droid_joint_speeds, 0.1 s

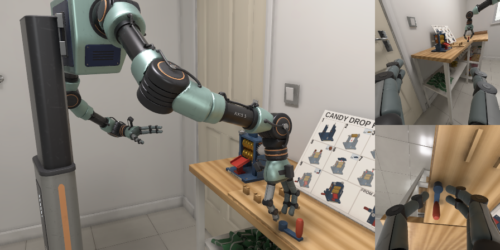R joints -14 57 80 49 -69 -9, 348 -619 909, 2 -17 -99, 100 7 0, 32, tips 0 -25 145, 12 24 147, -12 24 146. L joints -12 24 63 -54 79 132, 373 225 931, 44 -90 -2, -88 -43 -19, 126, tips 0 75 145, 12 -74 147, -12 -74 147. Torso joints 886. Base. Camera -280 -1144 1339, 52 82 -23, 84 -54 -2

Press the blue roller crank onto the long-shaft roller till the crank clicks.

[0.17, -0.26, -0.29, -0.20, 0.07, -0.20, 0.74, 0.000, 0.000, 0.000, 0.000, 0.000, 0.000, 0.000, 0.000, 0.000, 0.00, 0.00, 0.00, 0.00, 0.00, 0.00, 0.00, 0.000, 0.000, 0.000, 0.000, 0.000, 0.000, 0.000, 0.000, 0.000, 0.001, 0.000, 0.000, 0.00]
